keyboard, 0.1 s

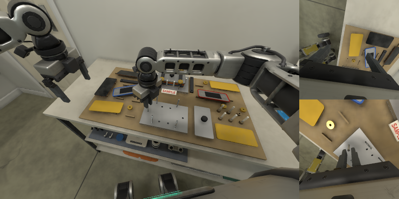R -7 391 305, 0 100 0, 69 0 73, 15. L -263 283 298, 0 100 0, 23 0 97, 110. Base. Head -10 50. Camera 475, 0 77 64, 100 0 0

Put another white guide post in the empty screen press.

R> d12 r13 s1 z3
